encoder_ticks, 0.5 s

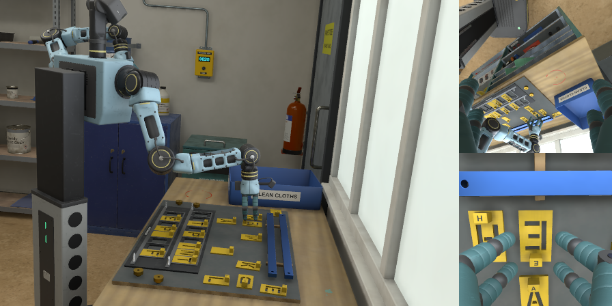R joints -8 24 43 92 22 -95 105, 301 -581 52, 6 -9 -99, -81 -59 0, 40, tips 19 -28 131, 19 28 131, -19 28 131, -19 -28 131. L joints 149 66 -114 132 -44 80 64, 302 140 445, -1 -34 -94, 100 0 -1, 112, tips 19 66 131, 19 -66 131, -19 -66 131, -19 66 131. Torso joints 845. Base. Camera -993 -1516 652, 75 61 -23, 64 -76 7
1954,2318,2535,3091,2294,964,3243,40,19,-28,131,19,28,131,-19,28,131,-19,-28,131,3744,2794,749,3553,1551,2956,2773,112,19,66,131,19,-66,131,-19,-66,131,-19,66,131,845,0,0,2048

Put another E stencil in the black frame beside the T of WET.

1958,2310,2528,3059,2290,998,3236,22,19,-22,131,19,20,131,-19,22,131,-19,-20,131,3744,2794,749,3553,1551,2956,2773,112,19,66,131,19,-66,131,-19,-66,131,-19,66,131,845,0,0,2048
